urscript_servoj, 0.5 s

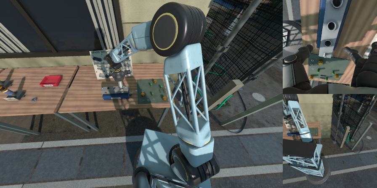R joints -34 35 21 97 -16 50 36, 510 525 970, 1 0 -100, 90 44 1, 100, tips 0 -67 176, 30 124 157, 0 56 178, -30 124 157. Torso joints 485. Base. Camera 11 220 1626, 56 13 -82, 23 -97 0
servoj([-0.5911, 0.6182, 0.3747, 1.6950, -0.2833, 0.8760, 0.6251])
rq_move(88)
set_thumb([0.000, -0.067, 0.176])
set_index([0.030, 0.124, 0.157])
set_middle([0.000, 0.056, 0.178])
set_ring([-0.030, 0.124, 0.157])
set_torso([0.485])
set_base([0.000, 0.000, 0.0000])

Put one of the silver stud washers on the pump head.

servoj([-0.4572, 0.6116, 0.4277, 1.7706, -0.3231, 0.8280, 0.3305])
rq_move(148)
set_thumb([0.000, -0.051, 0.176])
set_middle([0.000, 0.034, 0.161])
set_ring([-0.030, 0.125, 0.157])
